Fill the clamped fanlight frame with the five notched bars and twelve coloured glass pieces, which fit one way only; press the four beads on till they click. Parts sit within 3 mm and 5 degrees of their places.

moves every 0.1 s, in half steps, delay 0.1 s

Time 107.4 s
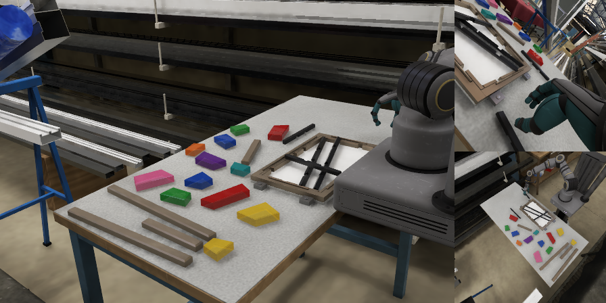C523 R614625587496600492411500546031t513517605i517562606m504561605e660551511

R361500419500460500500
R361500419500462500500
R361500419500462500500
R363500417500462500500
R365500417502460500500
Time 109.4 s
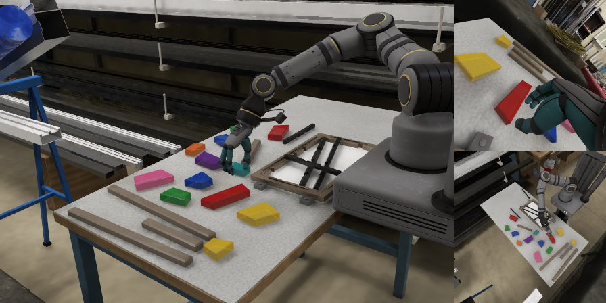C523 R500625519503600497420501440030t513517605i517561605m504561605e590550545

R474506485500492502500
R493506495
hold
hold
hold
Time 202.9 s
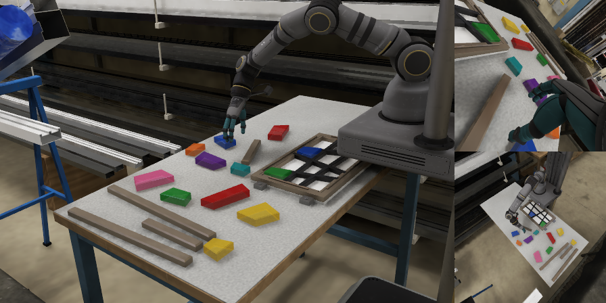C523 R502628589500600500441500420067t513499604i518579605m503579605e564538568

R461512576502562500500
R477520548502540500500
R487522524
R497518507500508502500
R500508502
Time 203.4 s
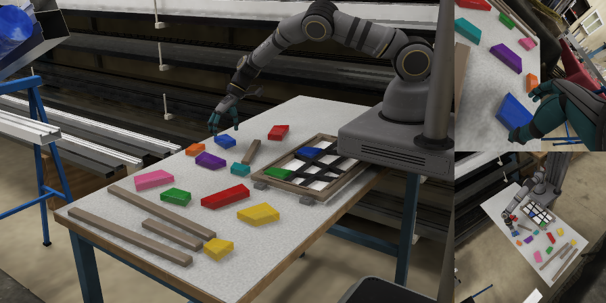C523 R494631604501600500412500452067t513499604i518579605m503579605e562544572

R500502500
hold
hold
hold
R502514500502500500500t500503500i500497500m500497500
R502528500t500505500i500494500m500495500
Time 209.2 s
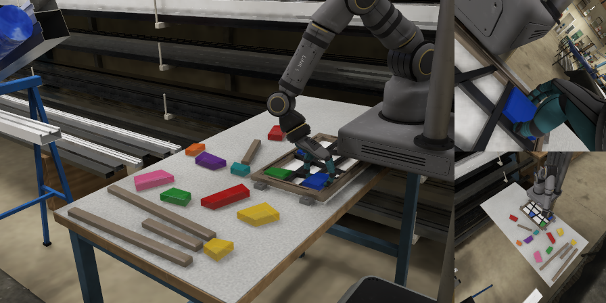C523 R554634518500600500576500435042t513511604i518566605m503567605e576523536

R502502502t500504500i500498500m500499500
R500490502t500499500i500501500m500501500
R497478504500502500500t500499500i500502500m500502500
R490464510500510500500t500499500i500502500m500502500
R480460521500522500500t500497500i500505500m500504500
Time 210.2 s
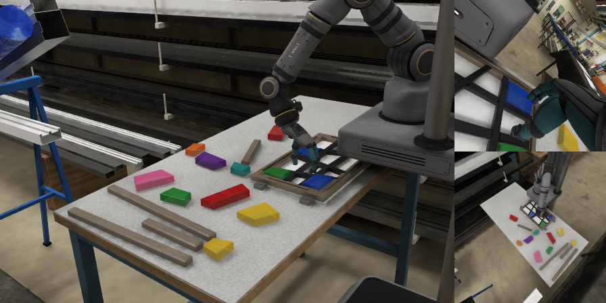C523 R544628526501600501549500413054t513506604i518572605m503573605e577520542

R398498589500600502500
R398498589500602502500
R398498589500602502500
R398498589500602502500
R398500589500602502500
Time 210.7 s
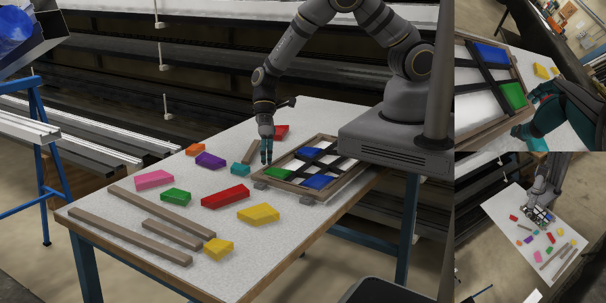C523 R520628547501600500469500405054t513506604i518573605m503573605e572523552

R400500587502602502500
R400498587502602502500
R400498587502602502500
R398498587502602502500
R398500587502602502500e471540480
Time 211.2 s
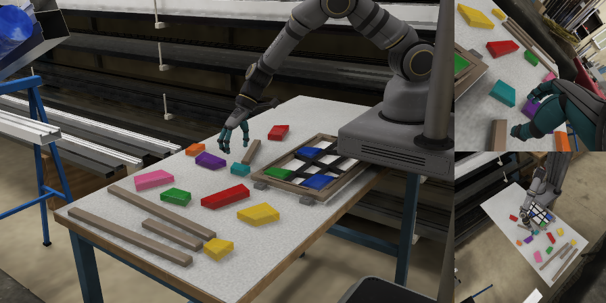C523 R500628564501600499416500446054t513506604i518573605m503573605e569526554

R398500585502602502500e466554467
R401500581502600502500
R404498577502594502500
R416502566502580502500
R431508550502562502500
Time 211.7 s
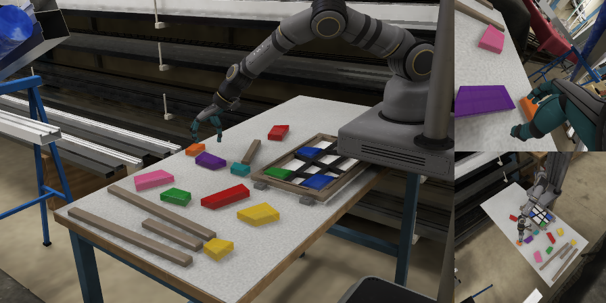C523 R477628584501600499403502524054t513506604i518573605m503573605e560544545

R458516529504540503500
R477522514504522503500
R493518505
R498510502
hold
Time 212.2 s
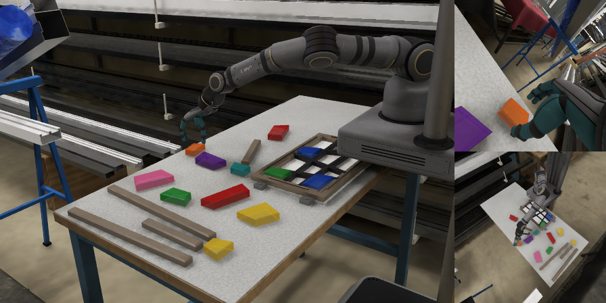C523 R469632589500600500412500547054t513506604i518573605m503573605e557556543

hold
hold
R502514500t500503500i500497500m500498500
R502526500t500506500i500494500m500495500
R502532500
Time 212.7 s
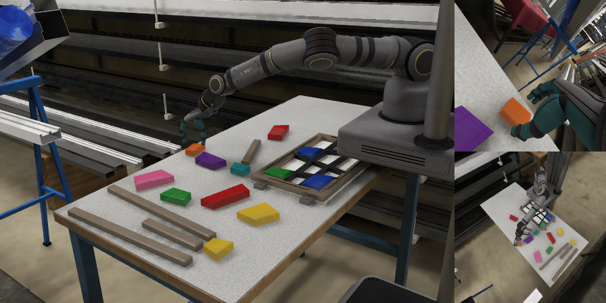C523 R469634589500600500411500546049t513508604i518570605m503571605e557557543

R502524500t500505500i500495500m500495500
R502514502t500504500i500495500m500495500
Rt500504500i500495500m500495500
Rt500504500i500495500m500495500
Rt500504500i500495500m500495500
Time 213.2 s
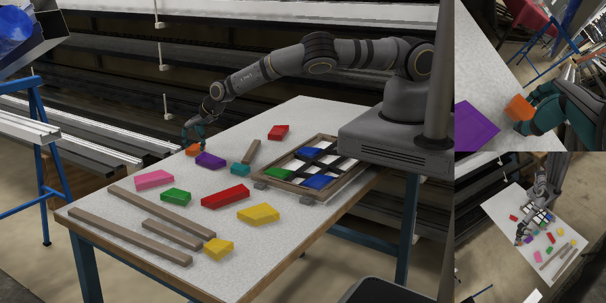C523 R469637589500600500411500546035t513515605i518562605m503563605e556559544

Rt500504500i500501500m500495500
Rt499500500i500499500m500501500
Rt500505499i500496499m500499499
Rt501511498i500492499m500497499
Rt501514497i500491498m500495499
hold
Rt501514497i499491498m500495499
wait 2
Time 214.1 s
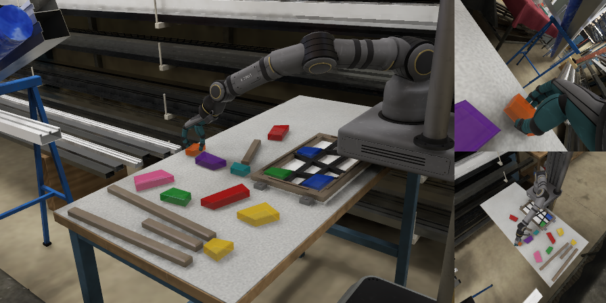C523 R469637589500600500411500546031t513517604i518560605m503561605e556559544

R502484500
R502470500
R504448499
R511438494
R532444480
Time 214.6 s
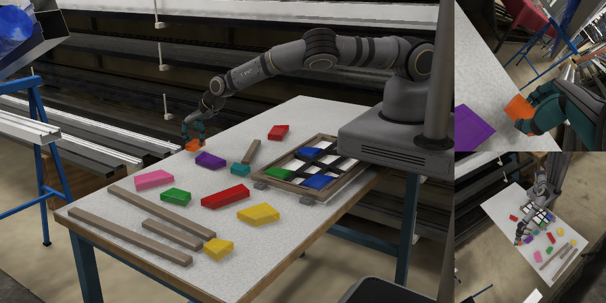C523 R470630589500600500411500546031t513517604i517560605m503561605e557554542

R558458462498502500500
R588476443
R611488427500504498500e562402442
R627498418500504498500e575400449
R634500414500506498500e580402462
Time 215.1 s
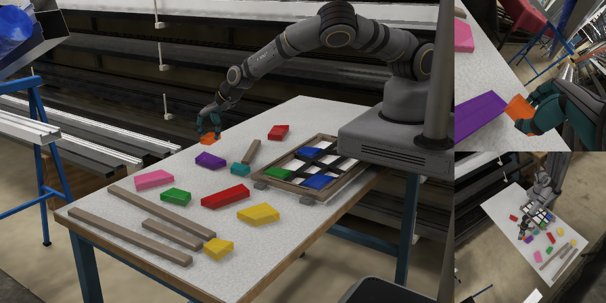C523 R485625578499600500412499548031t513517604i517560605m503561605e565540533

R634502414500506498500e584412475
R632500413500506498500e585420481
R629502408498508498500e586438476
R626502404498510498500e583446479
R621504399500512498500e580454489
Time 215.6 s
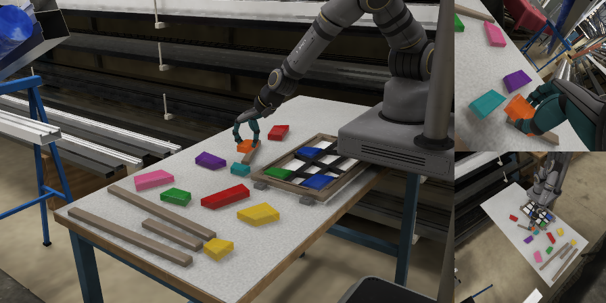C523 R513625558499600500415499552031t513517604i517560605m503561605e583520528

R616504394500514498500
R608504390500516498500
R598504388500516498500
R582506401500514498500
R562508422500510498500
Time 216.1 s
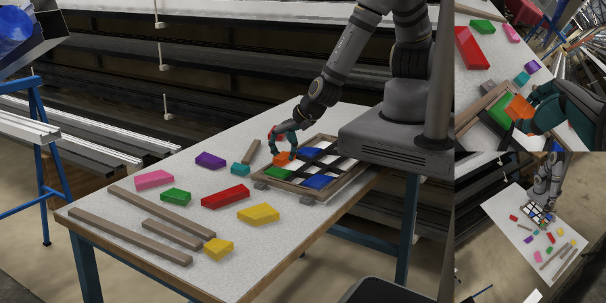C523 R536625535499600500420499560031t513517604i517560605m503561605e598512527

R538512452t500513497i500491498
R519516475498504498500
hold
hold
hold
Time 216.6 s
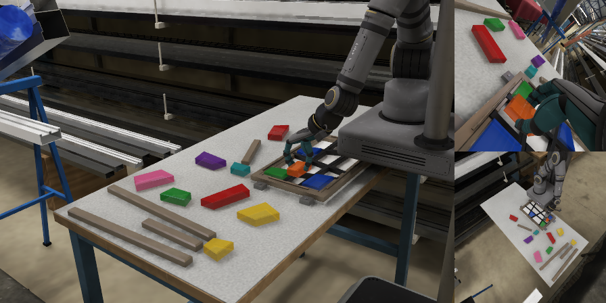C523 R542628526500600500423500564031t513517604i518560605m503561605e601513524

hold
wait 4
R498508502502498500500
R498516502
R498522502502498500500
R500522502
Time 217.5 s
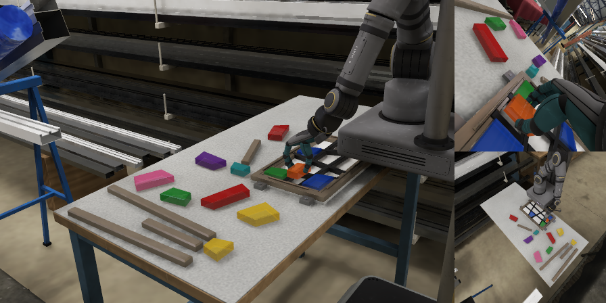C523 R542630526500600501422500563031t513517604i518560605m503561605e600514522

R501520504
R501516504
R502512502
R500508502
R500506502
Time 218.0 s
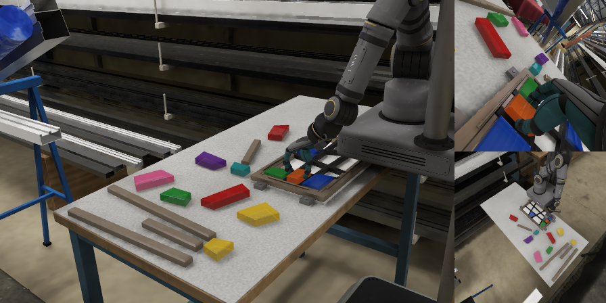C523 R542634526500600501422500563031t513517604i518560605m503561605e599517518

hold
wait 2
R500502502t500507499i500495499m500497499
Rt501500500i500500501m500499500
R500492502t500499500i500501500m500501500
R501480504t500499500i500502500m500502500
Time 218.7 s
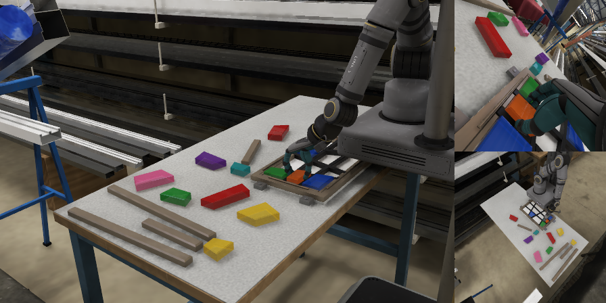C523 R542634526500600501422499563033t513515604i518561606m503561605e599517518

R499466514500508500500t500499500i500503500m500503500
R499460528500518500500t500497500i500505500m500505500
R493470549500536500500t500491500i500510500m500509500
R489482569498550500500t500486500i500514500m500513500
R490494575498554500500t500483500i500517500m500516500
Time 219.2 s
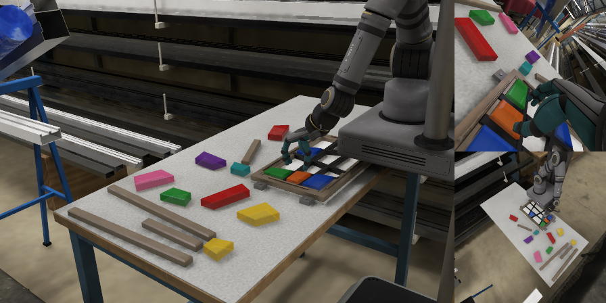C523 R541628532500600500434500576052t513507604i518572606m503572605e598513524

R491500570498550500500t500488500
R495506548500534500500
R497508528500518500500
R498506512500506500500
R499502504
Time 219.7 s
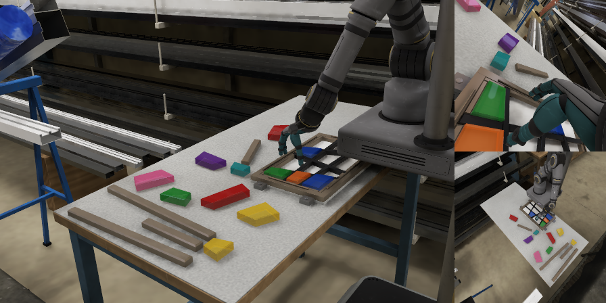C523 R540629542500600500454500589076t513495604i518584606m503583605e594514526

hold
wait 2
B500501500
B498507500
B495518500
B491532500
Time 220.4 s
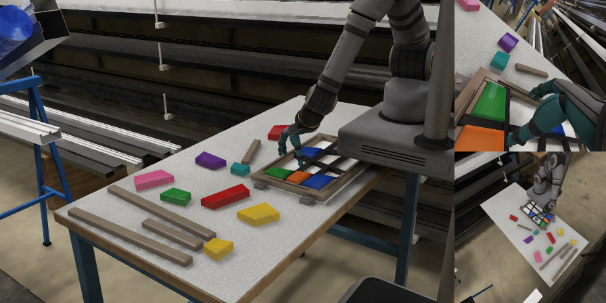C523 R539629541500600499454500589076t513495604i518584606m503583605e593515525

B488544500
B486553500
B484560500
B482564500
B482564500
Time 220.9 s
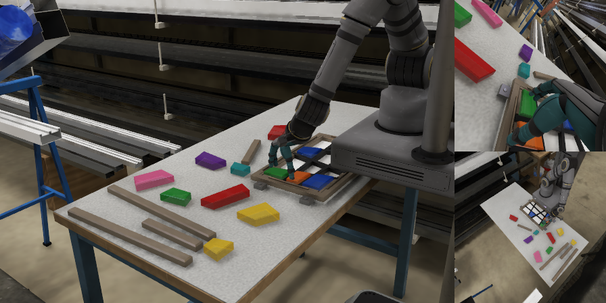C523 R530629520500600500454500589076t513495604i518584606m503583605e584515503

B483561500
B485555500
B488546500
B491534500
B494521500
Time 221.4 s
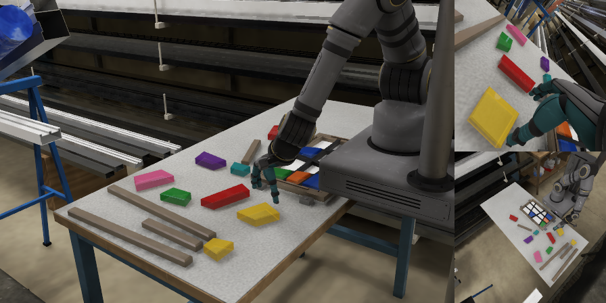C523 R516629490500600500454500589076t513495604i518584606m503583605e570515473

hold
hold
hold
hold
hold
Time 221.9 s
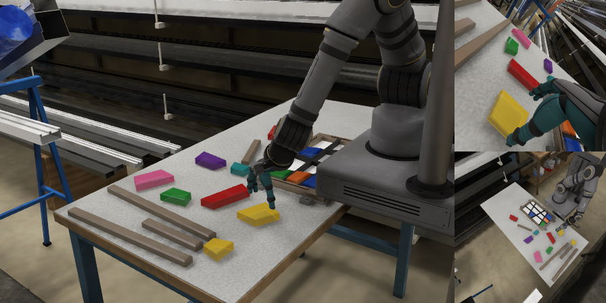C523 R515629487500600500454500589076t513495604i518584606m503583605e569515471

hold
hold
R496522497t500504500i500497500m500496500
R493542493t500505500i500495500m500495500
R493550493t500505500m500495500
R496540497t500505500i500496500m500495500
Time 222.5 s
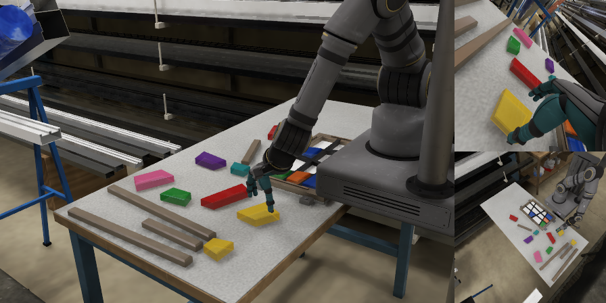C523 R515632486500600500454500589069t513498605i518581606m503580605e568517468

R500524500t500505500i500496500m500495500
Rt500505500i500496500m500495500
Rt500505500i500496500m500495500
Rt500504500i500496500m500495500
Rt500499500i500496500m501500500
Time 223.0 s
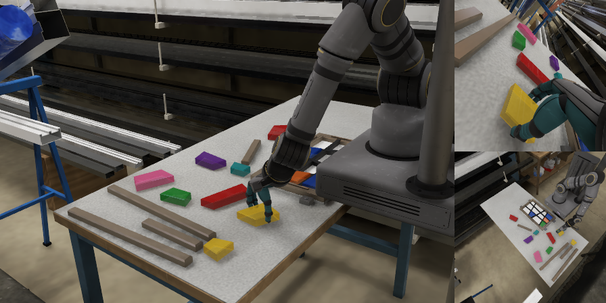C523 R514638486500600500454500589055t513505605i518573606m503573605e565521465

Rt500499500i500496500
Rt500504500i500499500m500498500
Rt500510500i500496500m500496500
Rt500515499i500493499m500495499
Ri500492500m500495499
Rt501514499i500491500m500493499
Rt501514499
hold
R500496502
R500484502
R499468504
R499450508
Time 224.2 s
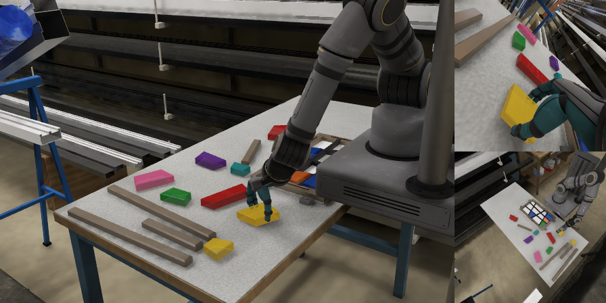C523 R514636486500600500454500589052t513507605i518571606m504572605e565521465

R494438519
R483446546500496500500
R473462576500494500500
R470480614500490500500
R472490639500490500500
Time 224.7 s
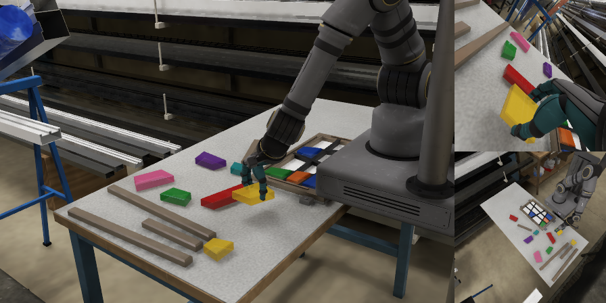C523 R511626494500600500452500588052t513507605i518571606m504572605e569514473

R483496656500488500500
R496498660502488502500
R514502649500488500500
R526500633500490500500
R533496624500490500500
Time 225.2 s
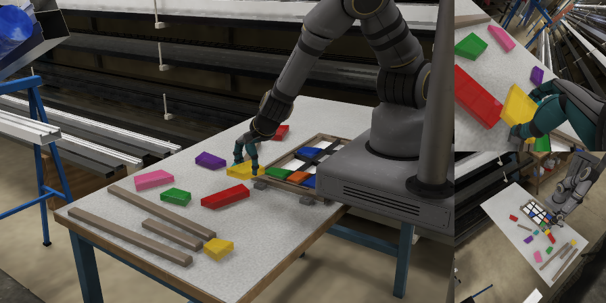C523 R510627529501600499444502583052t513507605i518571606m504572605e560520471

R541488628502488502500
R557490637504488503500e420596503
R579494639502488502500e414580547
R597498630502488502500e416568578
R610498619500486502500e423550604
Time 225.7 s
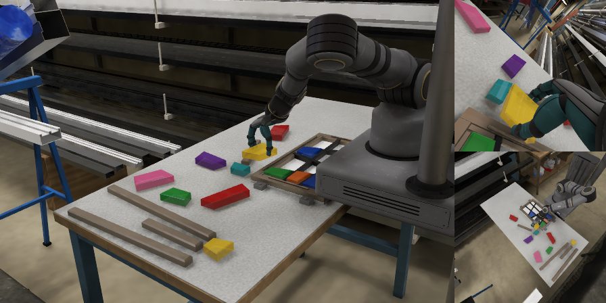C523 R521626554500600499438501579052t513507605i518571606m504572605e547538467

R623498605500486500500e436540622
R633498592500486500500e450534635
R642500576502488500500e467530644
R650500559500488500500e483528652
R655500542500488498500e500528653
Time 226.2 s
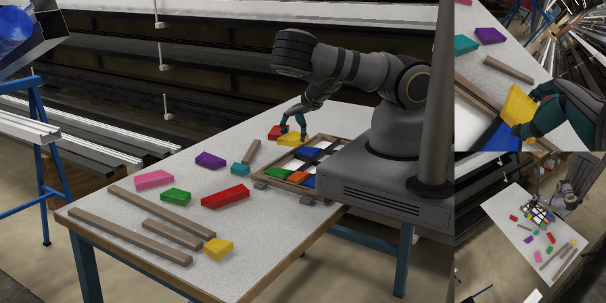C523 R549626575500600500430500572052t513507605i518571606m504572605e534548493

R656498524500486498500t499514499e516530652
R647500508500486500500e530528644
R625502495500488500500e536526621
R593508491498492500500
R554514492
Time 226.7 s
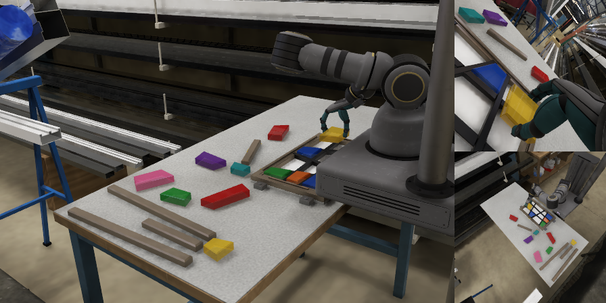C523 R580626578500600500424499565052t512507605i518571606m504572605e537554524

R525516495
hold
R502504500
hold
hold
hold
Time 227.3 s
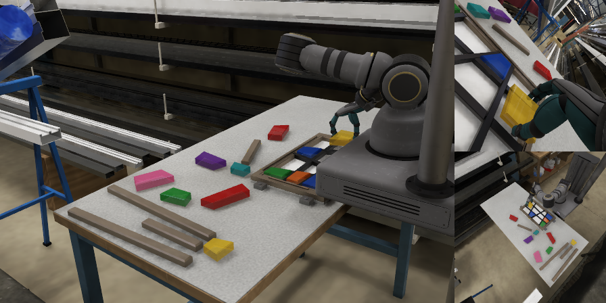C523 R585629577500600500423500564052t512507605i518571606m504572605e540556532

Rt501515499i499491499
hold
R500498500
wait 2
R498506498498498502500
R499512496
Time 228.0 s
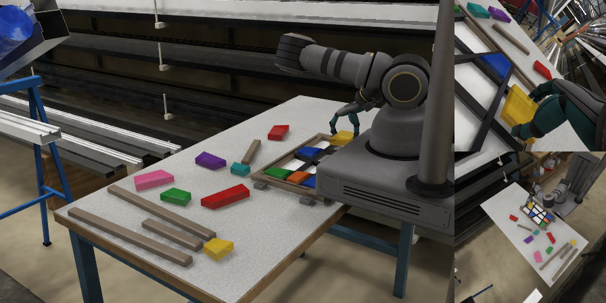C523 R584629577500600499423500564052t512507605i517571605m503572605e540556532

R499518496
R498520498500500502500
R498520500
R500518502
R500514500
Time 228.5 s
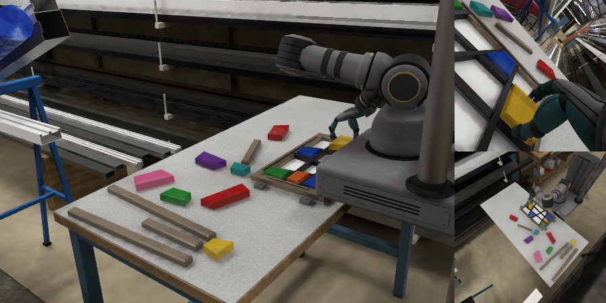C523 R584633576499600499423500563052t512507605i517571605m503572605e541557533

R500508500
R500504500
hold
R500502500498500500500
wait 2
R500504500t501511500i500494500m501496500
Rt500504500i500498500m500499500
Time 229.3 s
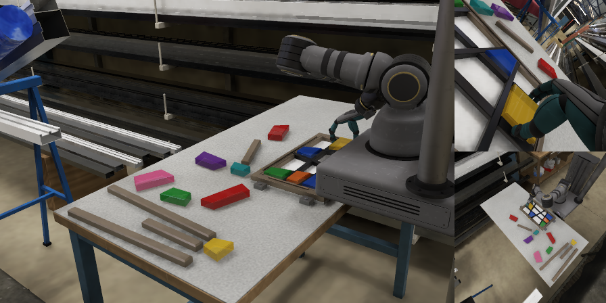C523 R584634576498600499423500564052t512507605i517571605m503572605e541558534

R500492500t500499500i500501500m500501500e497502495
R496476501t500499500i500501500m500501500e496496489
R483462503t500498500i500502500m500502500
R462458505500502500500t500497500i500504500m500504500
R424470506500506500500
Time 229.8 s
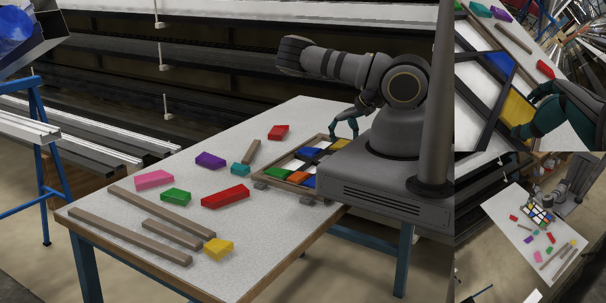C523 R583631577499600498423500564055t512505605i517573605m503573605e540557532

R387484503500508500500e460470387
R359494494500510500500e462472358
R347498481502512500500e476472347
R342500466502512500500e493468342
R344500452502512500500e511468345
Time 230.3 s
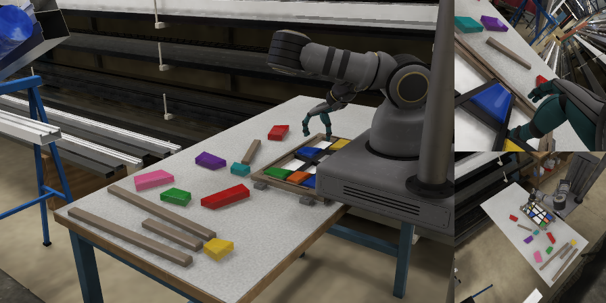C523 R560628576499600498427501568061t512502605i517576605m503577605e533550509

R349498437500510500500e526468352
R356498424500510500500e540468365
R362498411500510500500e551466379
R370500400502510500500e561460395
R380500390502510500500e567454415
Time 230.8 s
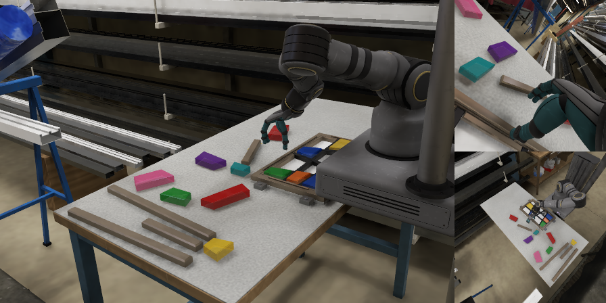C523 R528628562500600499433501574061t512502605i517576605m503577605e539543478

R390500381502510500500e568446440
R407498379500510500500e565434468
R425502380498510500500e556412517
R438502386500508500500e545390586
R447498394502508502500
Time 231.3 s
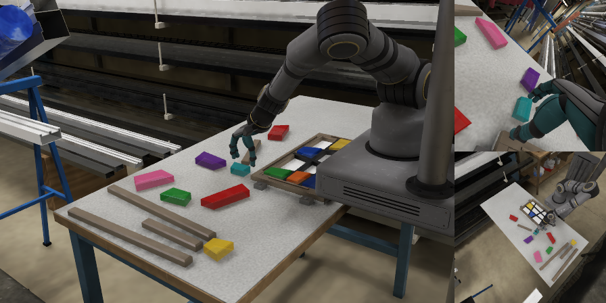C523 R504628534501600499439501579061t512502605i517576605m503577605e555526470

R454490400502506502500
R467496404500506500500
R477506408498506498500
R485516428
R492524456
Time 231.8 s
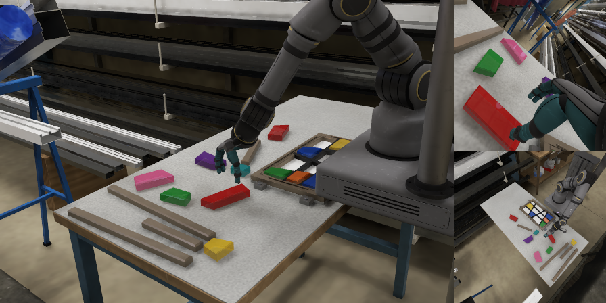C523 R495628513500600500443500582061t512502605i517576605m503577605e557518479

R499522484
R501514496
hold
hold
hold
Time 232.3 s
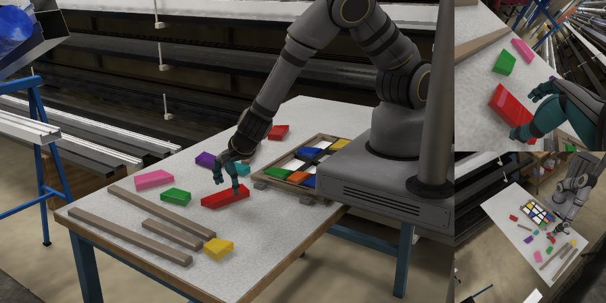C523 R495632509500600500443500582061t512502605i517576605m503577605e556520477

hold
hold
R501498504
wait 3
R500508502t500503500i500497500m500496500
R500516502500502500500t500504500i500495500m500495500
R500526502t500504500m500495500
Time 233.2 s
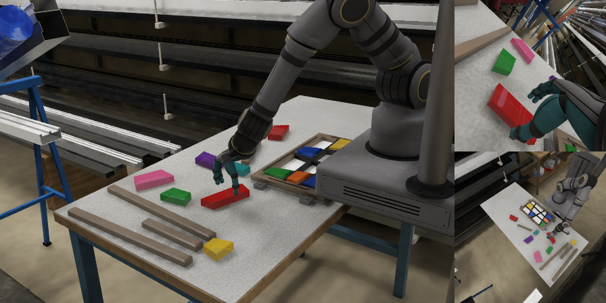C523 R495632509500600500443500582058t513504605i517574605m503575605e556521477

R502530502t500504500i501495500m500495500
R500524502t500504500i501495500m500495500
R500514502t500504500i500495500m500495500
R500506502t500504500i500495500m500495500
R502502502500500502500t500504500i500495500m500495500
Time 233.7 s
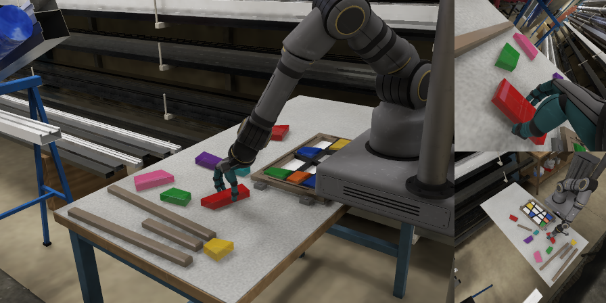C523 R495637509500600500444500583045t513509605i518567605m503567605e553525474

Rt500504500i500495500m500495500
Rt500504500i500495500m500495500
Rt500504500i499500500m500501500
Ri500498500m500499500
Rt500509499i500494499m500498499
Rt501513498i500490498m500495499
hold
Rt501514497i500490498m500494499
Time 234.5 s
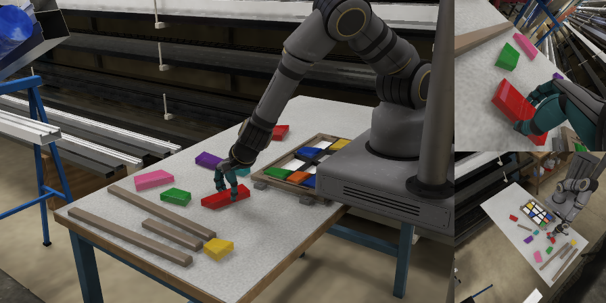C523 R495637509499600500444500583035t513514605i518562605m503562605e553525473

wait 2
R500484502i499490498
R500470502
R500450502500500500500
R502440502
R502444502
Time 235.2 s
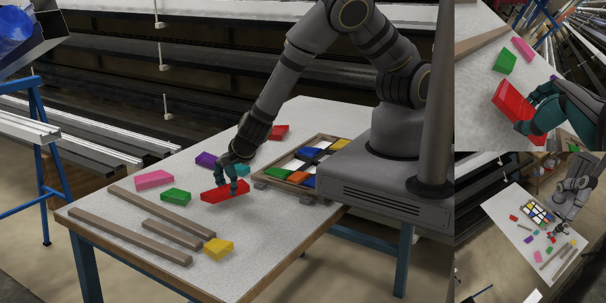C523 R495632509499600500444500583035t513514604i518561605m503562605e555522476

R502458502
hold
hold
hold
B500501500
